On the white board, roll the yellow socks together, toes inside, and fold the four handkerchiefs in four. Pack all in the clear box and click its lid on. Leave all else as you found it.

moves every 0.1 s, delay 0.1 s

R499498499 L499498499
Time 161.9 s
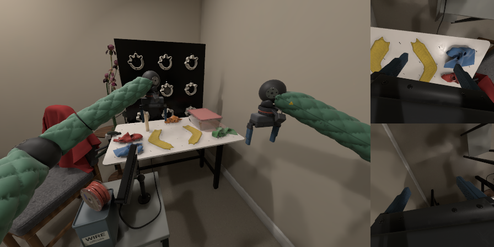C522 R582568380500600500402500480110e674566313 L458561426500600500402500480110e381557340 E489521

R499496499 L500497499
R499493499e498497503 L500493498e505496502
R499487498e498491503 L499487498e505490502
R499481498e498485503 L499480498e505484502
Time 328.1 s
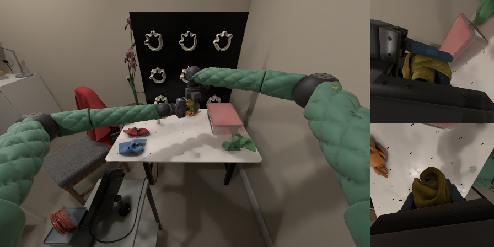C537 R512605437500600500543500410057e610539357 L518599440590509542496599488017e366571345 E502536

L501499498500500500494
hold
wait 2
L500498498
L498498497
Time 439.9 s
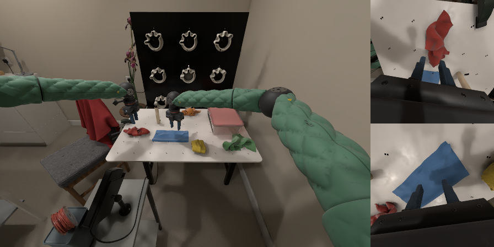C537 R483639431500600500590500456045e586554364 L416625432501600500516500599033e347532329 E502536

R487501495500482500503 L481496499500502501500
R490501496500482500500 L483496499500502500500
R491500496500483501500 L486497499500502500500
R493500497500483501500 L491497499500502500500
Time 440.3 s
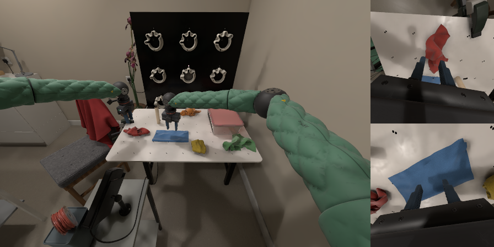C537 R478640430501600500598499480048e583555364 L408624432500600500519500598033e345532326 E502536

R496500498500483500500 L495497499
R499499498500489500500 L498498499500501500500
L500498499
hold
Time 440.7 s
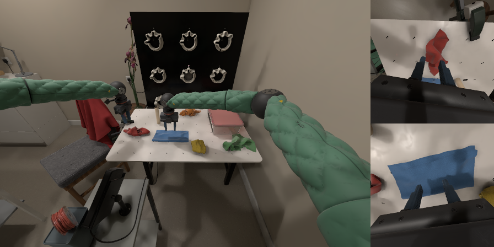C537 R476640429500600500600500499048e582556365 L406624432500600500520500598033e344533326 E502536

hold
hold
R501508498e490509501
R501518498501501500500e489513501 Le508502509
R501526497501502500500
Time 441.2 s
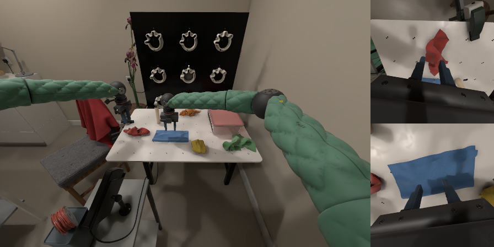C537 R476642429500600500600500498048e581557365 L406624432500600500521500598033e344532326 E502536

R501525497500502500500
R502519498
R501511499
R501505499
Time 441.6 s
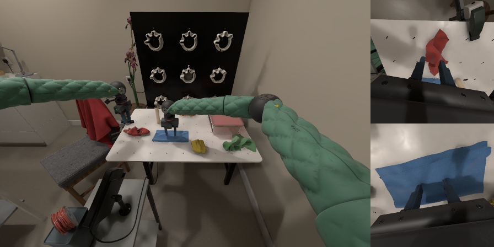C537 R476653428500600500600500496048e580561364 L406624432500600500521500598033e344532326 E502536

R500503498
hold
hold
R501499499500500500492
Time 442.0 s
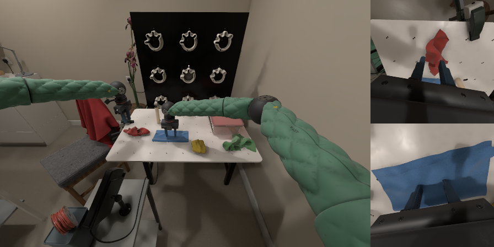C537 R476654428500600500600500496048e580562365 L406624432500600500521500598033e344532326 E502536

hold
hold
hold
R501499499500500500493
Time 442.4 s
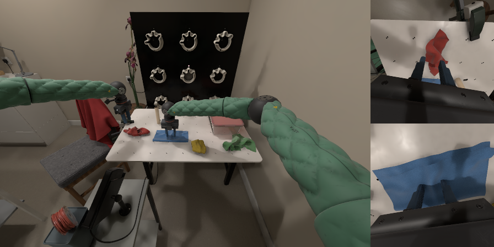C537 R476654428500600500600500496040e580562365 L406624432500600500521500598033e344532326 E502536

hold
hold
hold
R501499499500500500493
hold
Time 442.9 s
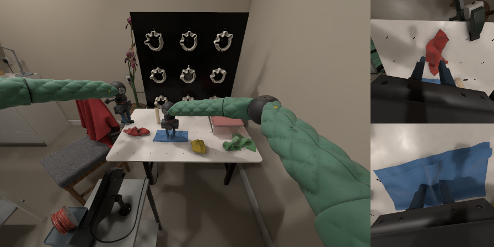C537 R476654428500600500600500496027e580562365 L406624432500600500521500598033e344532326 E502536

R501499499501500500492
hold
hold
hold
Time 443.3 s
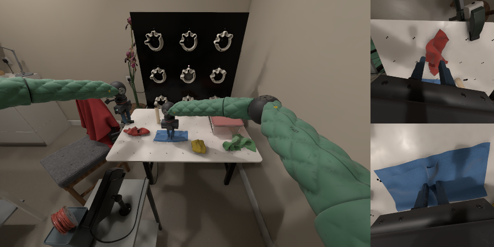C537 R476654428500600500600500496019e580562365 L406624432500600500521500598033e344532326 E502536

R501499499500500500493
hold
hold
hold
R501499499500500500495
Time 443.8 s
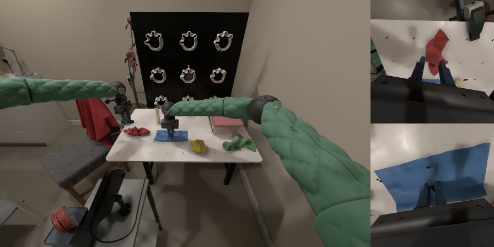C537 R476654429500600500600500496004e580562365 L406624432500600500521500598033e344532326 E502536

hold
R501499499500500500504
hold
R501499499500500500495
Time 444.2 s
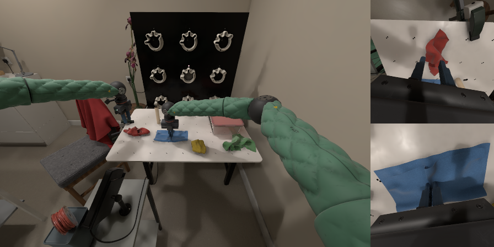C537 R476654429500600500600500496007e580562365 L406624432500600500521500598033e344532326 E502536

hold
hold
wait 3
R500496499
R501491499
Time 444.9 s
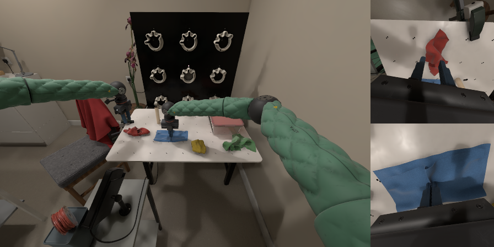C537 R476653429500600500600500496002e580562365 L406624432500600500521500598033e344532326 E502536

R501483499
R502475499
R502470499
R502467500
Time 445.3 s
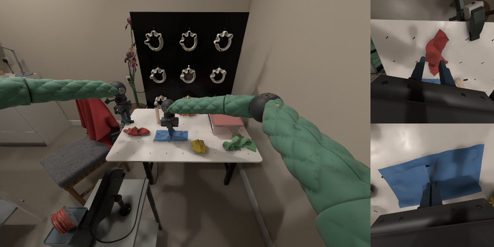C537 R476645428500600500600500496002e582557364 L406624432500600500521500598033e344532326 E502536

R503467502500503500500
R506467505500507500500
R509467509500510500500
R511467511500512500500
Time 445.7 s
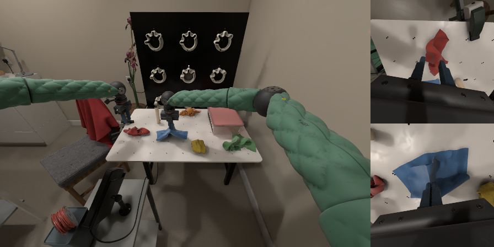C537 R478634430500600500599500490002e584551364 L406624432500600500521500598033e344532326 E502536

R511469512500512500500
R510476509500512500500
R507485505500509500500
R504493502500505500500
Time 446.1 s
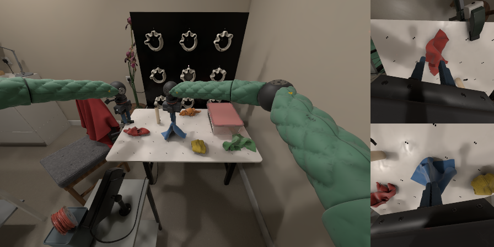C537 R481623435500600500596500473002e586546364 L406624432500600500521500598033e344532326 E502536

hold
hold
hold
R501498499
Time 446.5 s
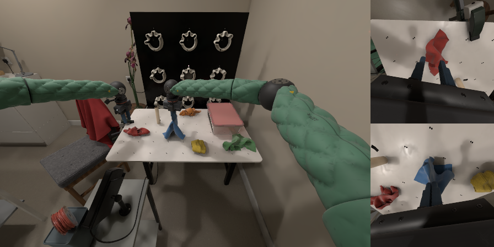C537 R482623435500600500596500471002e586546364 L406624432500600500521500598033e344532326 E502536

hold
hold
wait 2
R499502497500497500500
R497506495500493500500
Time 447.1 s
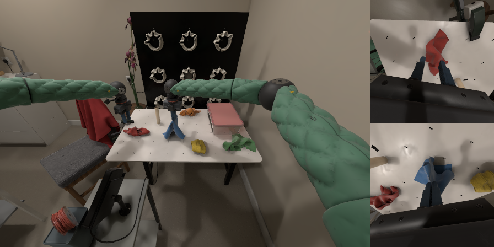C537 R481623435500600500596500473002e585546364 L406624432500600500521500598033e344532326 E502536

R495512492500491500500
R494517489500491500500
R492522488500491501500
R492524488500491501500
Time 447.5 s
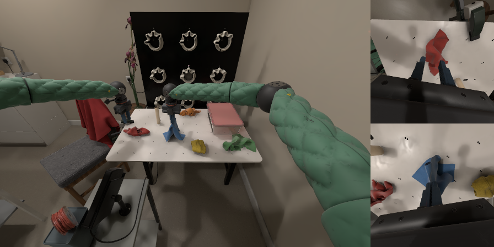C537 R479630432500600500599500485002e584550364 L406624432500600500521500598033e344532326 E502536

R493523490500491500500
R495522492501492500500e486515502
R497521495501495500500
R499520497
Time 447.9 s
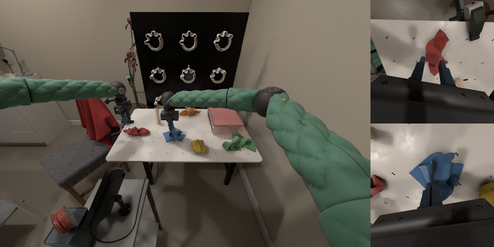C537 R476640429500600500600500496002e582554365 L406624432500600500521500598033e344532326 E502536

R500520498
R500521498
R501520498
R501517499
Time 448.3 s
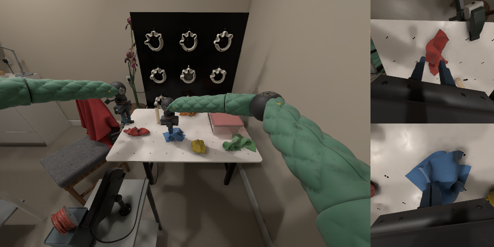C537 R476649428500600500600500496002e581560364 L406624432500600500521500598033e344532326 E502536

R501512499
R500508498
hold
R501501499
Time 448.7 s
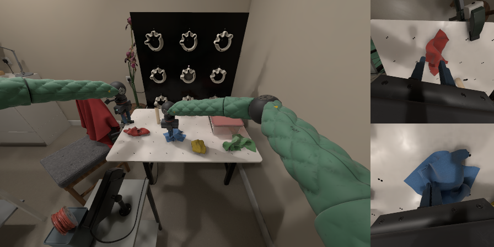C537 R476653428500600500600500496002e580562364 L406624432500600500521500598033e344532326 E502536

hold
hold
hold
R501499499500500500514
R501499499500500500511
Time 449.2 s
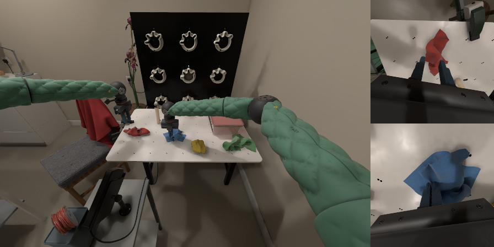C537 R476653428500600500600500496002e580562365 L406624432500600500521500598033e344532326 E502536

hold
R501498499500500500495
R501498499500500500494
hold
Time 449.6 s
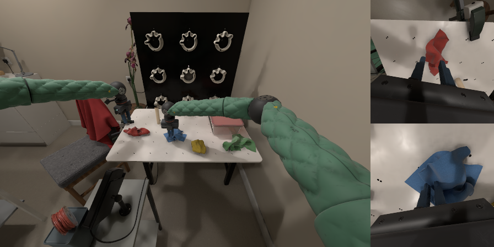C537 R476653429501600500600499496004e580562364 L406624432500600500521500598033e344532326 E502536

R500499498500500501509
hold
R501498499
hold
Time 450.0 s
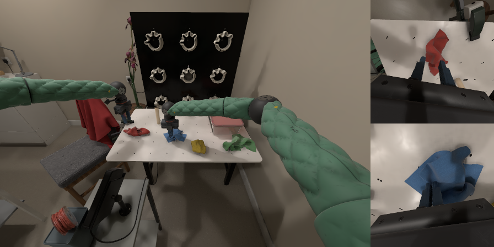C537 R476653428500600500600500496013e581562364 L406624432500600500521500598033e344532326 E502536

R501498499500500500512
R501498499
R501495499 L502498499
R501483499 L507499499500498500500
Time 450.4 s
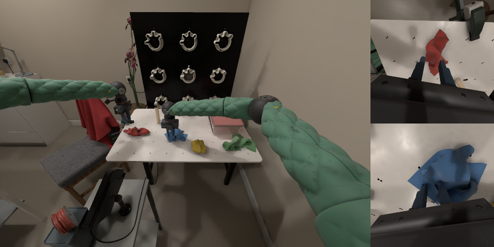C537 R476653428500600500600500496025e581562364 L406624432500600500521500598033e344532326 E502536

R501471499 L514500499500495500495
R501464499 L521501499500494501500
R501467499500501500500 L525501499500494501500
R501478499500507500500 L526502499500494500500
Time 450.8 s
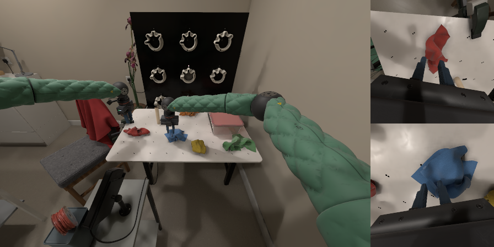C537 R476642428500600500600500496025e583555365 L412625432500600500514500599028e348532329 E502536

R502492499499514501500 L523502499501495499500
R503498499499518501500 L524503499501496498500
R505499499499519502500 L524504499500495499500
R506499499499519502500 L526504499500495499500
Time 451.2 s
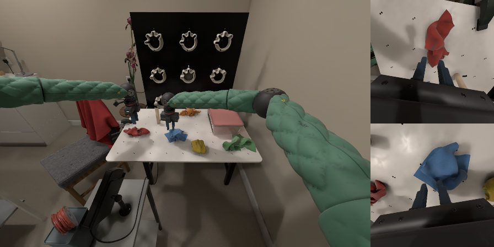C537 R477639428498600499596501473025e584555364 L422628432501600500506500600028e351532333 E502536

R509499499499519502500 L526504499500496499500e519505517
R509499499499519501500 L527505499500496498500
R510499499499519501500e500504500 L526506499500495499500
R510500498499519501500 L526506499500495499500
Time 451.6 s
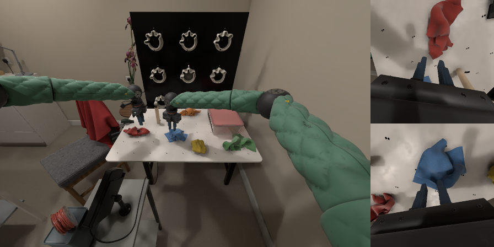C537 R480639428496600498585503448025e588555364 L433630432503600500500500600028e356532337 E502536

R512500499499519501500 L525506499501496499500
R513500499499519502500 L525506499501496499500
R513499500499519502500 L526506499500496499500
R513500499499518502500 L526506499500495499500
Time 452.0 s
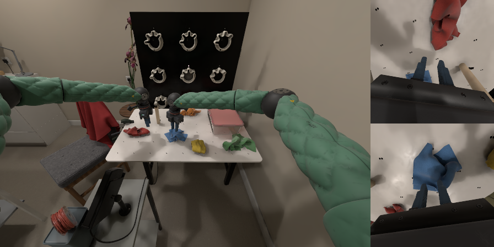C537 R484640428494600498571503429025e593555362 L441633432504600501494499600028e361534342 E502536

R513500499499519501500 L525507499500495499500
R514500499499519501500 L523507499500495499500
R513500499499519501500 L522506499500496498500
R512500499499519502500 L522505499501496498500e519506513
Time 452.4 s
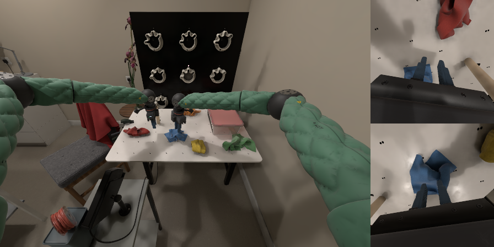C537 R489640429492600499550503413025e598555361 L451636432506600501487500599028e366536346 E502536

R512500499499519502500 L520505499501496499500e519507513
R512500499499518501500 L519504499500495499500
R511500500499518501500 L517504499500495499500
R509500500499519501500 L514504499500496499500
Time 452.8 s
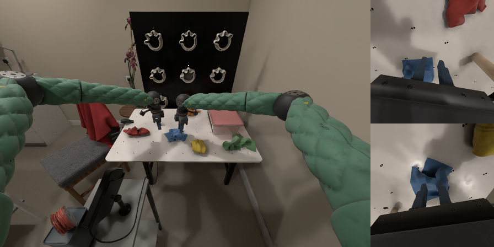C537 R493641429490599500525502403025e602555360 L459639433508600501481500598028e370536349 E502536

R508499500499519502500 L513504499501496499500
R507499499499519502500 L512502499501495499500
R507499499499519502500 L510501499500495499500
R505499499499518501500 L507500499500496499500
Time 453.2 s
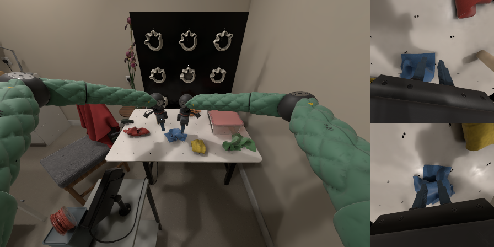C537 R496641429487599502494501400025e606556359 L464641433509600503474500597028e373537350 E502536

R503499500499517501500e496502501 L504500499500496499500
R501498499500511501500
R501498499500504500500
R501498499500501500500
